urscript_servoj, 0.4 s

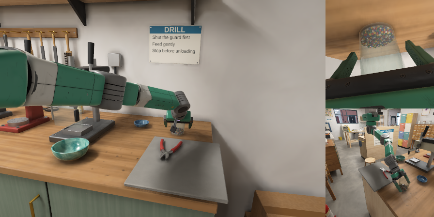R joints -2 78 98 37 -47 -48 -65, 794 -168 899, 70 10 -71, -14 99 0, 110. Torso joints 154. Camera -121 -289 1239, 94 21 -26, 22 -97 3
servoj([-0.0401, 1.3550, 1.7118, 0.6535, -0.8251, -0.8375, -1.1329])
rq_move(0)
set_torso([0.154])

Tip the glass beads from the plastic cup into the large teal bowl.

rq_move(23)
